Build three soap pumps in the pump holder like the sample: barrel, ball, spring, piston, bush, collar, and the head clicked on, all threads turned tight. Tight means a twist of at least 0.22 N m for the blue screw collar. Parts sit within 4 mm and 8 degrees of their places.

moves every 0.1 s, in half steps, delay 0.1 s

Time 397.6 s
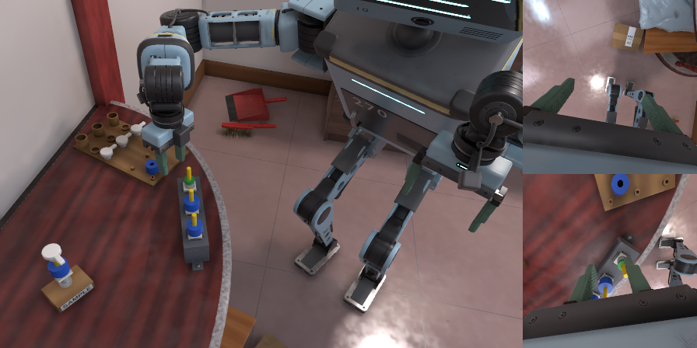C544 R463668424500600500552500585047e462624498 L589629368499600501422499563110e658589336

R442562577500494500500
R443560574500494500500
R446556571500494500500
R461542554500494500500
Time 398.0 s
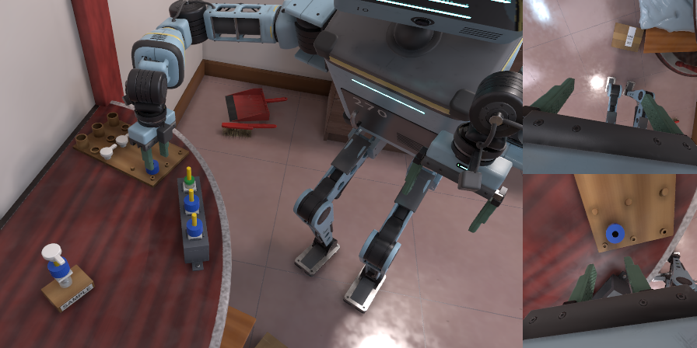C544 R450682441501600500548500588047e464624515 L589629368499600501422499563110e658589336

R475528534
R487514516
hold
hold
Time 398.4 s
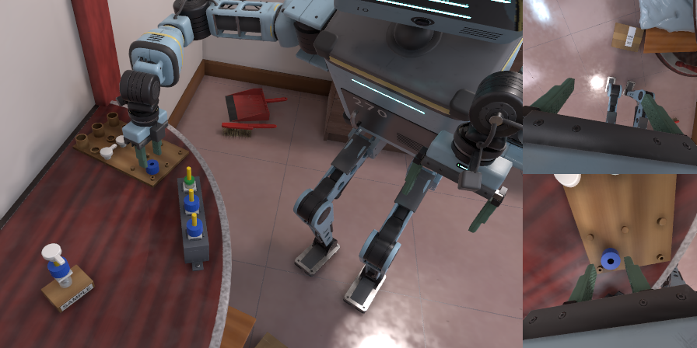C544 R445687448501600500546500589047e466624522 L589629368499600501422499563110e658589336

R503508501
R503518501
R503530501
R502534499
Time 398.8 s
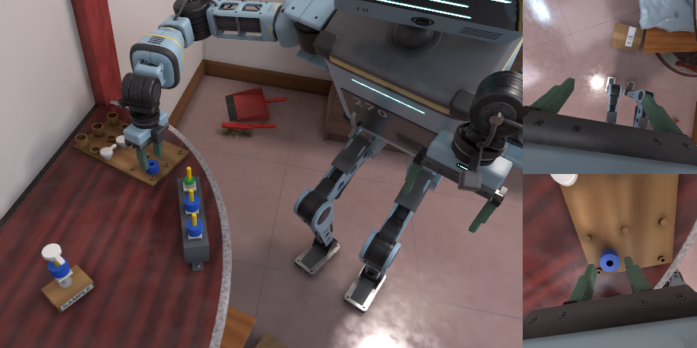C544 R445690448500600500546500589047e466624522 L589629368499600500422499563110e658589336

R502528499
R502518499
R500508500
hold
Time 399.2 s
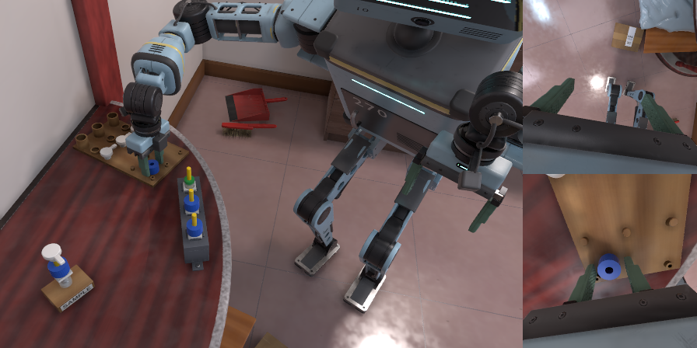C544 R446695448500600500546500589047e467626521 L589629368499600500422499563110e658589336

hold
R500500500500500500483
hold
hold
hold
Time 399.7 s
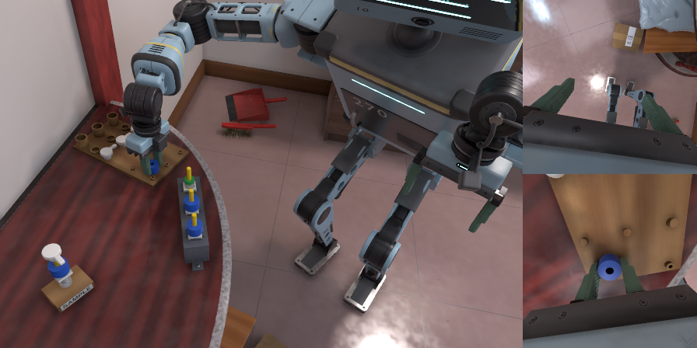C544 R445696448500600500546500589033e467626521 L589629368499600500422499563110e658589336

hold
R500500500500500500495
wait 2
R500484500
R501466497500494500500
R506462493500468500500
R512468491500438500500
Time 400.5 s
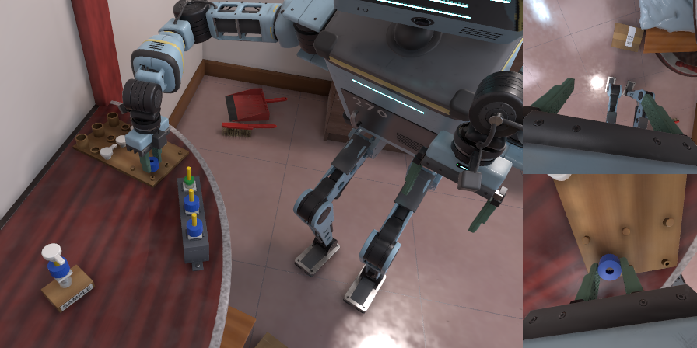C544 R445692448500600500544500590033e466625521 L589629368499600500422499563110e658589336

R515474488500416500500
R518476484502406499500
R519480482502402499500e494496485
R518480484500400500500e495494487
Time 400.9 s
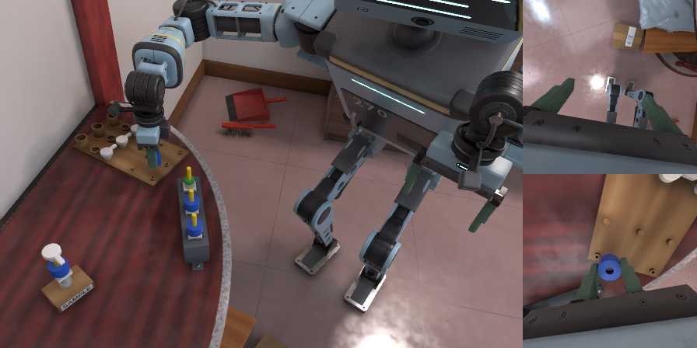C544 R449686445500600500487500599033e466625520 L589629368499600500422499563110e658589336

R518480484500402500500e496496489
R518480484500402500500e496496489
R519480484502400499500e495496487
R519480484502402499500
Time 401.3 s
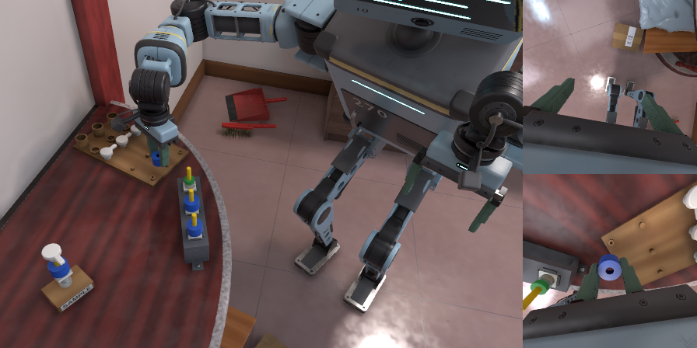C544 R453681441500600500422500563033e465624518 L589629368499600500422499563110e658590336

R518480484499402498500
R518480484499402498500
R518480484500402500500
R518480484500400500500
